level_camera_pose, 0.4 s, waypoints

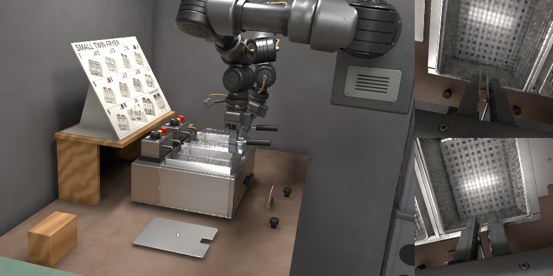R 150 400 1416, -23 97 7, 28 -1 96, 15. L 102 400 1246, -1 100 1, 26 -1 96, 15. Base. Camera 1378, 2 29 96, 100 -6 0
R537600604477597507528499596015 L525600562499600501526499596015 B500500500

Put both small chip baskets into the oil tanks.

R538609604476597507528499596000 L525609561499600501526499596000
